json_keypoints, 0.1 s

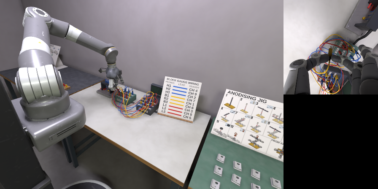R 581 207 157, 11 2 -99, 88 45 11, 5, tips 0 -17 159, 30 94 176, 0 11 161, -30 102 174. Camera -100 -551 667, 70 52 -49, 61 -79 4
{"arm": {"points": [567.2, 204.5, 276.7, 569.7, 200.9, 156.1, 591.6, 212.2, 158.8], "thumb": [0.0, -17.0, 158.8], "index": [30.3, 94.4, 176.3], "middle": [0.0, 11.1, 160.5], "ring": [-30.3, 102.5, 173.7]}}

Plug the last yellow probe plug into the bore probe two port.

{"arm": {"points": [608.5, 223.3, 279.2, 628.4, 196.0, 163.6, 645.2, 206.6, 165.7], "thumb": [0.0, -3.1, 150.2], "index": [30.3, 94.8, 176.8], "middle": [0.0, -9.7, 147.2], "ring": [-30.3, 108.4, 170.2]}}
